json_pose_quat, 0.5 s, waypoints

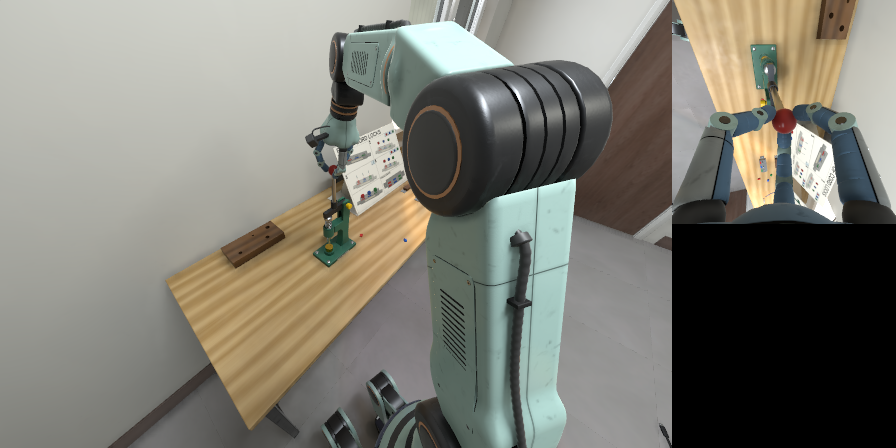R 503 -152 340, 21 3 -98, 92 -33 19, 24, tips 0 -19 146, 17 10 146, -18 10 146. Base. Head -35 42. Camera 52 162 640, 60 -43 -67, -58 -82 0
{"arm": {"position": [0.503, -0.152, 0.340], "rotation": [0.049, 0.812, 0.575, 0.093], "gripper": 0.024, "thumb": [0.000, -0.019, 0.146], "index": [0.017, 0.010, 0.146], "middle": [-0.018, 0.010, 0.146]}, "base": [0.000, 0.000, 0.000], "head": [-0.618, 0.740]}

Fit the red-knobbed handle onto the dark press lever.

{"arm": {"position": [0.503, -0.152, 0.330], "gripper": 0.009, "thumb": [0.000, -0.009, 0.141], "index": [0.004, 0.003, 0.139], "middle": [-0.004, 0.003, 0.139]}, "head": [-0.616, 0.740]}
